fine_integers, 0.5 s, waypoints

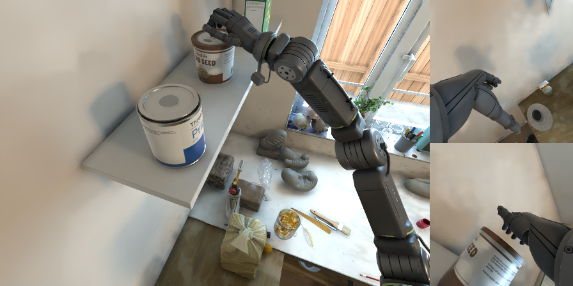R 652 -419 1788, 82 -27 -50, 49 -9 87, 0, tips 54 80 67, 20 68 88, 4 70 93, -11 66 89, -27 58 77. L 505 210 1588, 0 0 -100, -100 0 0, 81, tips 13 10 103, 18 -89 104, 3 -90 105, -11 -90 102, -24 -88 86. Camera 449 90 2019, 26 -62 -74, -93 -36 -3
65188,-41854,178761,17146,13336,7008,0,5424,7986,6678,1964,6753,8789,400,7021,9293,-1131,6586,8881,-2656,5786,7652,50469,20995,158771,22220,-22200,-15,8060,1265,1034,10330,1775,-8903,10426,334,-8952,10525,-1056,-9013,10209,-2366,-8787,8575

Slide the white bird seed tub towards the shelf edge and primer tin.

67151,-42351,176378,17141,13315,7008,0,5437,7965,6687,1957,6681,8818,402,7026,9287,-1145,6585,8889,-2658,5779,7592,50521,21025,158739,22220,-22198,4,8060,1265,1033,10331,1775,-8903,10426,334,-8952,10525,-1056,-9013,10209,-2366,-8787,8575
